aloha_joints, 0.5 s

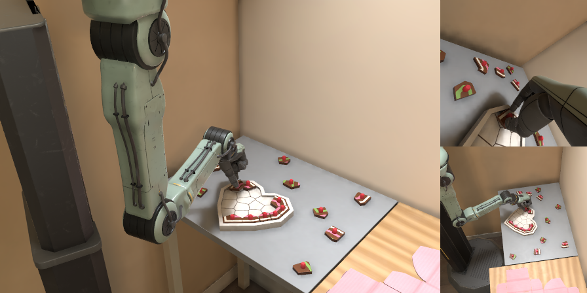R joints -39 -9 107 4 -57 -27, 427 295 853, 23 -9 -97, 49 87 4, 6, tips 19 39 149, 21 75 150, 8 52 89, -13 48 79. Torso joints 756. Camera -115 -803 1719, 35 78 -52, 90 -43 -4
[-0.674, -0.151, 1.870, 0.062, -0.998, -0.473, 0.05, 0.019, 0.039, 0.149, 0.021, 0.075, 0.150, 0.008, 0.052, 0.089, -0.013, 0.048, 0.079, 0.756]

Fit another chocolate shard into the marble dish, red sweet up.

[-0.669, -0.150, 1.854, 0.068, -0.982, -0.479, 0.00, 0.020, 0.047, 0.148, 0.022, 0.068, 0.149, 0.008, 0.052, 0.088, -0.013, 0.048, 0.078, 0.756]
